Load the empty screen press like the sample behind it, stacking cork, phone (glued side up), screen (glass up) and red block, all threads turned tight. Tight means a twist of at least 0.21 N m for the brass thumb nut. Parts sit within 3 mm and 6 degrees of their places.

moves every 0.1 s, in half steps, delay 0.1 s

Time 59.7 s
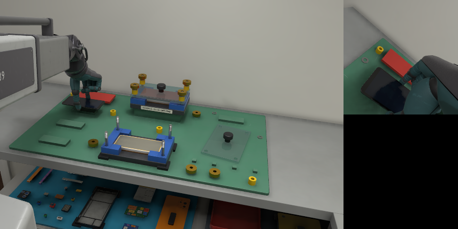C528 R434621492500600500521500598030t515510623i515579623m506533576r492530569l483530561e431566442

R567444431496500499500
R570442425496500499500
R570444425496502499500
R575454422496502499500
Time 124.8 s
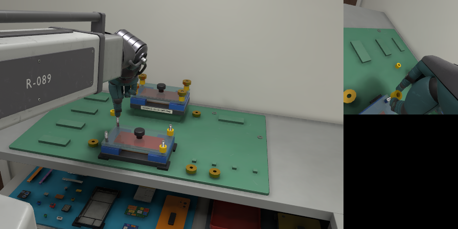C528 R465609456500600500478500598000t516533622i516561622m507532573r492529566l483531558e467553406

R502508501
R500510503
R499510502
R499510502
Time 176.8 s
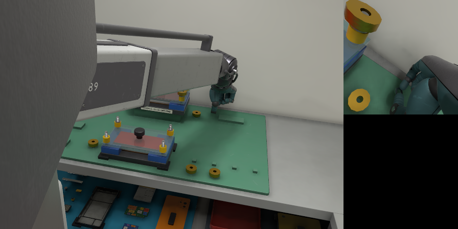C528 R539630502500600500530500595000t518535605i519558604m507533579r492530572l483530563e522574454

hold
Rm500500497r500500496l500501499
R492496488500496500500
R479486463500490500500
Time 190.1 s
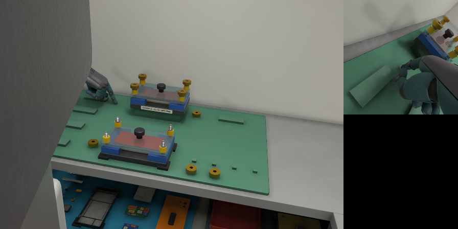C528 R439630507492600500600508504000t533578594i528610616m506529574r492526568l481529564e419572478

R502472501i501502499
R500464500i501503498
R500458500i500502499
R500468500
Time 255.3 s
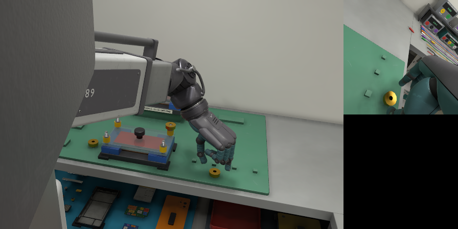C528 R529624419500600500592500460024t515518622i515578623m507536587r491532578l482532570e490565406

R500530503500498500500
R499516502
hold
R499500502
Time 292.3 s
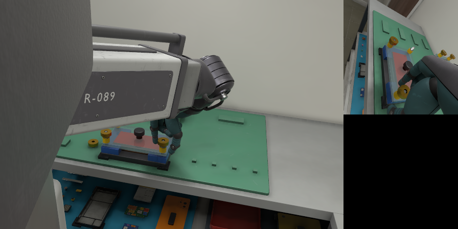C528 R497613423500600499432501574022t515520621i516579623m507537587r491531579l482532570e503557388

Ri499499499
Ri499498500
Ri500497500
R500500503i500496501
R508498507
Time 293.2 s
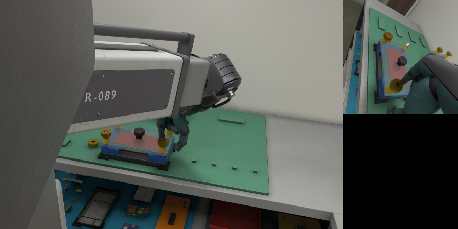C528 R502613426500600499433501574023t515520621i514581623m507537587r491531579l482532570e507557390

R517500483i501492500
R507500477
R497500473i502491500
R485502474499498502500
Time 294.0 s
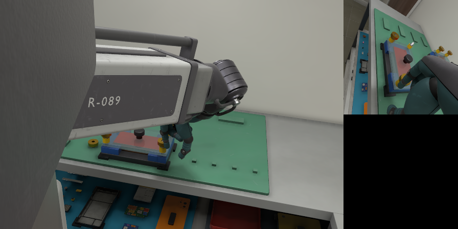C528 R502613419500600500433500574018t515520621i516570623m507537587r491531579l482532570e507557383

R477500517i499509501
R485500524i499511501
R494502529i498512501
R505502528i498510500
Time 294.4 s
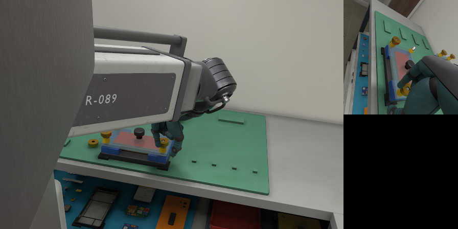C528 R498613421500600499432501574019t515520621i517572623m507537587r491531579l482532570e503557385

R515500523i497507499
R518500518i498502500
R520500514i500497500
R522500505i501494500
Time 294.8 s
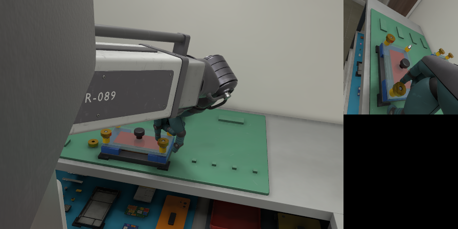C528 R500613425500600500432500574024t515520621i514583623m507537587r491531579l482532570e505557389

R523500498
R521502491i501495500
R519500484i501493500
R518498482i501491500
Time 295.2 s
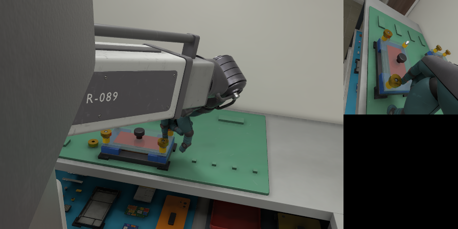C528 R504613425500600500433500574024t515520621i514582623m507537587r491531579l482532570e509557390

R517498483i502490500
R511498491
Ri500499500
Ri499501500
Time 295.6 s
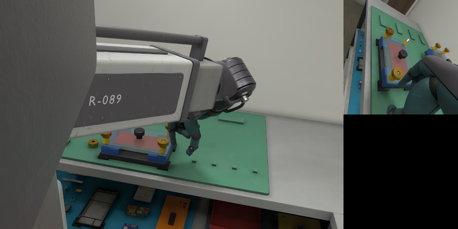C528 R508613422500600500433500574019t515520621i516573623m507537587r491531579l482532570e512557387

Ri499502500
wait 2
R496480517501508498500t499497500i500503500
R489462541504520495500
R472468579505540491500
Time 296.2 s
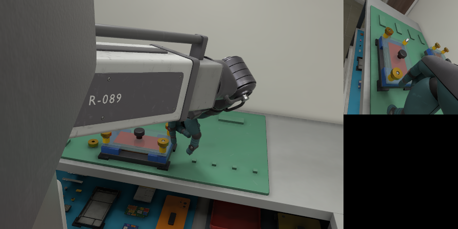C528 R507611423501600500434500575021t515520621i515575623m507537587r491531579l482532570e511555387

R455484611506558487500
R429496616507566485500
R407502605506566484500
R388502581506564484500
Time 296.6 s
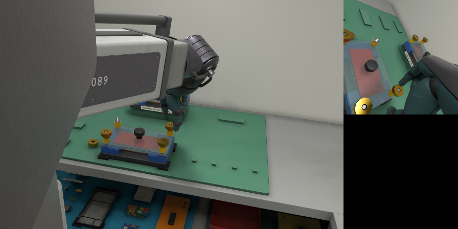C528 R499607443509600501466502594024t515518621i515577623m507537587r491531579l482532570e494551397

R375502559506562484500
R367504529503560484500
R366506503500558484500
R381516482499556486500
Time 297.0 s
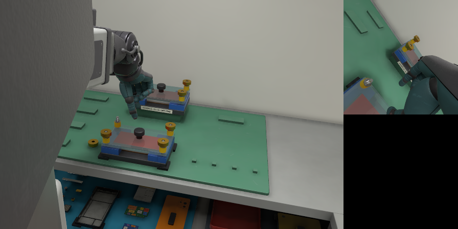C528 R474607455520598496511502599024t515518621i515577623m507537587r491531579l482532570e459552405

R400530469498554487500
R430544468498542490500
R457552476498530493500
R478548486497518497500
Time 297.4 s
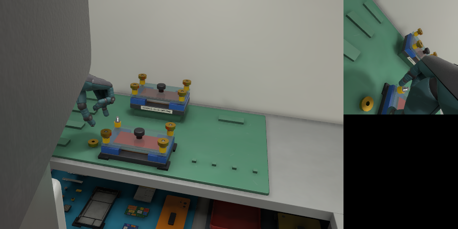C528 R452613449526595486546500589024t515518621i515577623m507537587r491531579l482532570e431557406

R490536494497508500500
R497520497
R500508500500502500500
hold
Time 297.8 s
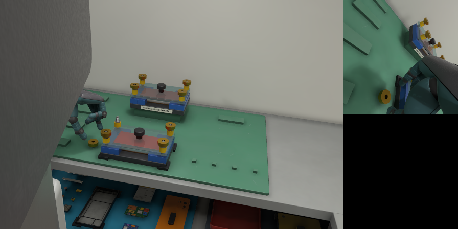C528 R449620447527595483554500584024t515518621i515577623m507537587r491531579l482532570e427564406

hold
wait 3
R503500503
hold
hold
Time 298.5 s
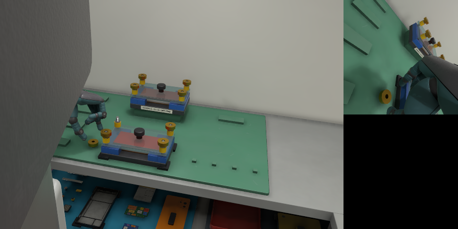C528 R449621447527595483554500584024t515518621i515577623m507537587r491531579l482532570e426564407

hold
R502522501499502502500t500503500i500497500
R500540500499504502500t500505500i500495500
R502542501500504500500
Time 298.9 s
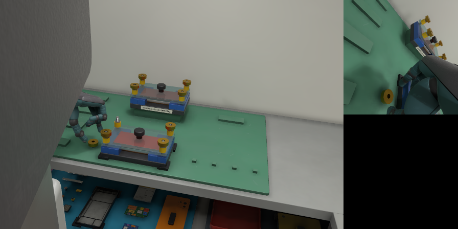C528 R449624447526595482555500583022t515519621i515576623m507537587r491531579l482532570e427565407

R502532501t500503500i500497500
R502516501t500503500i500497500
hold
Rt500503500i500498500
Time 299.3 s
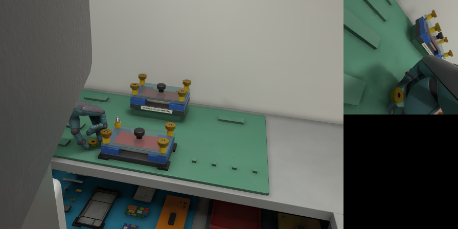C528 R449629447526595482556500583015t515523622i515571623m507537587r491531579l482532570e426571408

Rt500503500i500497500
Rt500503500
Rt500503500i500497500
Rt500503501i500497500
Rt500504501i500496500
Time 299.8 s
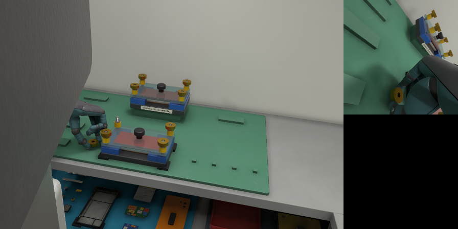C528 R449629447526595482556500583010t515527622i515568623m507537587r491531579l482532570e426571408

Rt500501500i500499500
Rt501505498i501495499m500499498r500500497l501500499
R502496501t501509497i501491499m500498496r500499496l501499496
R500488503m500498496r500499496l502499496
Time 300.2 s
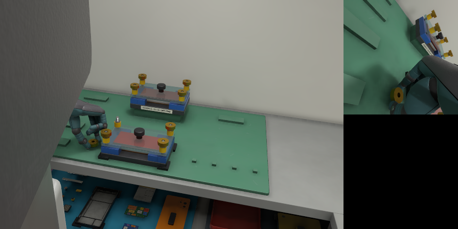C528 R449629447526595482556500583008t515528622i515567623m507536587r491531578l482532570e426571408

R499480502t500505498i501494499m500498496r500499496l502499496
R500476500t500503499i501496500m500498496r500499496l501499496
R502480501t500504499m500499496r500499496
R502488501i500497500r500499496l500500499
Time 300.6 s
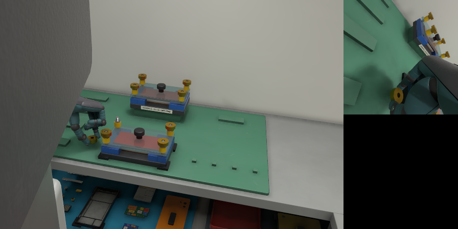C528 R449625447526595482556500583006t515528622i516565623m507534581r492530574l483531564e426568407

R502496501m500500498
hold
hold
R515470507500510500500
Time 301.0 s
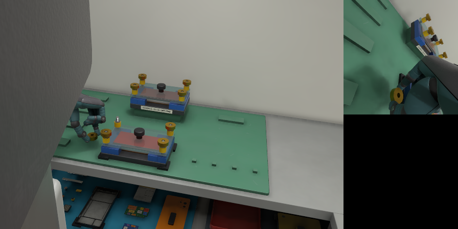C528 R449624447526595482556500583006t515528622i515565623m507533578r492529571l483531563e426566407

R531438513500520500500
R545416518500528500500
R556416521500534500500
R560444525500538500500t500506498i500496499m500500499r500500497
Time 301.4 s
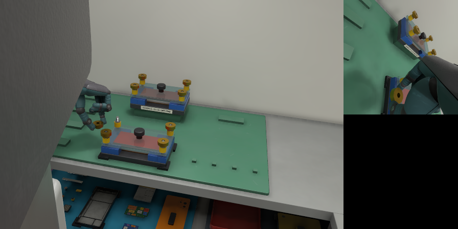C528 R454613449523595479566500575006t515528622i515565623m507533578r492529571l483531563e429557412

R560482525500538500500t501507498i501495499m500500498l501500500
R545506518498528499500t501508498i501493499m500500497r500500496l501500498
R525514511498516499500i501492499m500499496r500499496l501500498
R510512506t500507498m500499496r500499496l501500498
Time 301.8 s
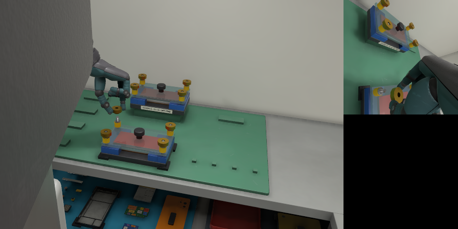C528 R466606453517595474583501556006t515529622i515566623m507534576r492529570l483531561e437552423

Rt500504499i501496499m500500498r500500497
Rt500504499m500500502r500501499l500501502
R500500500m500500503r500501501l500501503
Ri500496500m500500503l500501504
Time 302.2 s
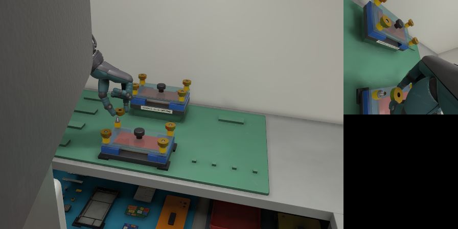C528 R467608454516595474584500554006t515528622i516566623m507533574r492529567l483531559e437554424

hold
R500502503
R498504506m500501502r499500500
R493504508
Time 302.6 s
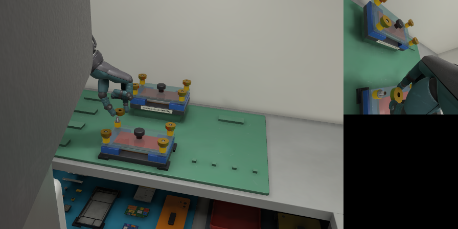C528 R467608454516595474584500554006t515528622i515566623m507533577r492530570l483531562e437554424

R492504509
R492506509
R495506509
R498506506
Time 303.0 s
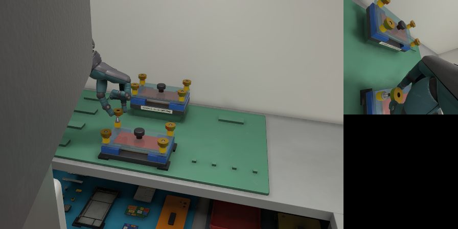C528 R465608455516595474584500554006t515528622i515566623m507534578r491530570l483531562e436555426

R500508503
R500510500
R500510500
R502510501
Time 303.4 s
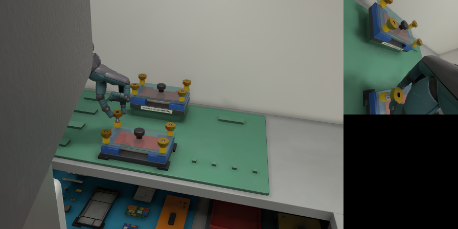C528 R465610456516595474584500554006t515528622i515566623m507534578r491530570l483531562e436556427

R502512501
R502510501
hold
hold
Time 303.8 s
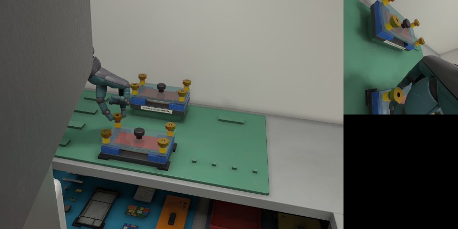C528 R465613456516595474584500554006t515528622i515566623m507534578r491530570l483531562e436558427

R500502500t499503499
R500504500t500501500i500499500
Rt500499500i500501500r501500500l501500500
R502500501502500501500r500500501l501500500
R500498497510500506500t500499500r499500500l499500500
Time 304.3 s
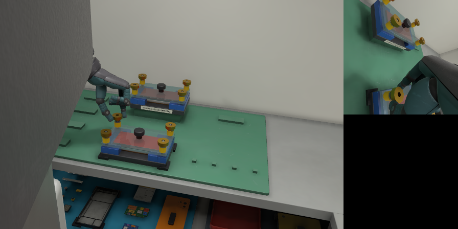C528 R465613456517595474584500554007t515528622i515567623m507534578r492530570l483531562e436558427

R497498495519500511500t500499500i500501500r499500500l499500500
R497498492524500515500t500497500i500502500
R498498493524500515500t500494500i500506500m500500502r500500501l501500502
R498498493524500515500t500493500i500507500m500501503r500501503l501500505
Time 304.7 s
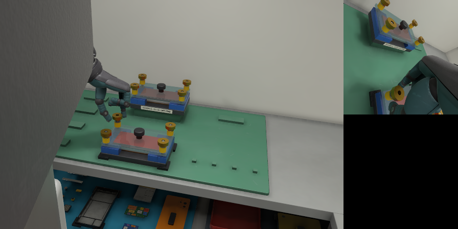C528 R464613455508599487584500554012t515526622i515571623m507534578r491530571l482531562e438557420

R495498493522500514500t500496500i500506499m500501503r500501504
R497498497515500510500t500498500i500502499m500501503r500501503l500501506
R500500500i500499500m499501503r500501503l500501503
Rm499501503l500501502
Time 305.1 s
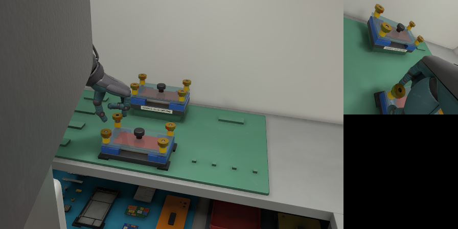C528 R463612454500600500584500554020t515521622i515577623m507535582r491531576l482531567e441556412

Ri500497500m500501503r500500501l500501502
Ri500497500
R496500499m500501502
R494500495i500497500l500500501
R498502487
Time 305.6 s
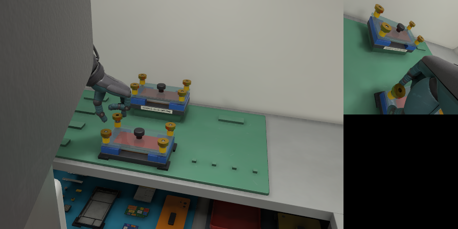C528 R462612454500600500584500554021t515520622i515577623m507536586r491531578l482532570e441556412

R502502483i500494500
R500500479i500492500
R494500476i500490500
R486502480i500489500
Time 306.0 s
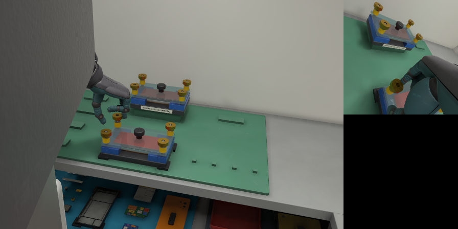C528 R462612451500600500584500554023t515520622i515580623m506537586r491531578l482532570e440556408

R478502486i501489499
R473502498i502489499
R472502508
R477502517i501497500
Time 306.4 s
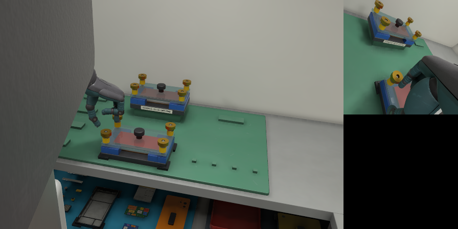C528 R459612447500600500584500554018t515520622i515571623m506537586r491531578l482532570e437556405

R485502524i500504500
R493502526i500506501
R502500525i499506500
R512500523i499505500
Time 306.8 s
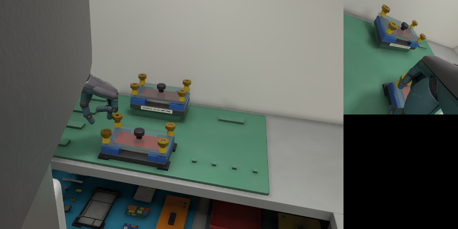C528 R455613452500600500584500554018t515520622i516570622m506537586r491531578l482532570e435556409

R520500520i499507500
R526500512i499510501
R529500504i498512501
R528500492i498512500
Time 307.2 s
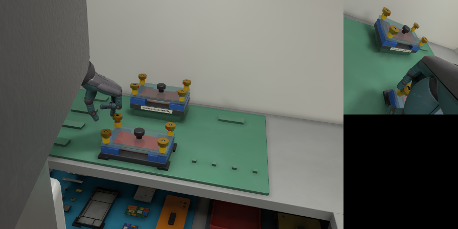C528 R457613455500600500584500554017t515520622i516568622m506537586r491531578l482532570e437556413

R524502481i497510500
R517502477
R510500477i498499500
R503500479i500495500
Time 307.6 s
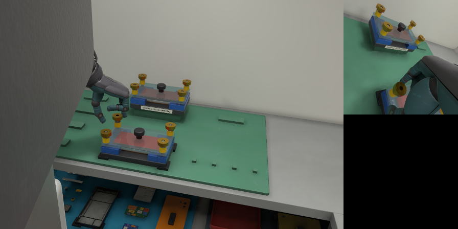C528 R462613453500600500584500554024t515520622i514582623m506537586r491531578l482532570e440556411

R494500479i501493500
R486500483i501493500
R479502487i501493500
R474502499i501491500
